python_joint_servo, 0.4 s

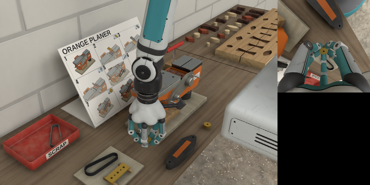R joints -18 41 128 -1 11 -64, 421 115 77, 0 0 -100, 12 99 0, 19, tips 0 -19 147, 18 -6 147, 10 14 147, -10 13 147, -17 -5 146. Torso joints 811. Base. Camera -1 673 698, 53 -65 -54, -78 -63 0
arm.servo_j([-0.307, 0.719, 2.233, -0.017, 0.185, -1.123])
arm.gripper.move(0.019)
arm.move_thumb(0.000, -0.019, 0.147)
arm.move_index(0.018, -0.006, 0.147)
arm.move_middle(0.010, 0.014, 0.147)
arm.move_ring(-0.010, 0.013, 0.147)
arm.move_little(-0.017, -0.005, 0.146)
torso.move(0.811)
base.move(0.000, 0.000, 0.000)

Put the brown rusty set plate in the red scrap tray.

arm.servo_j([-0.247, 0.447, 2.283, -0.002, 0.424, -1.142])
arm.gripper.move(0.004)
arm.move_thumb(0.000, -0.005, 0.140)
arm.move_index(0.000, 0.002, 0.135)
arm.move_middle(-0.001, -0.004, 0.135)
arm.move_ring(0.001, -0.004, 0.135)
arm.move_little(0.001, -0.002, 0.136)
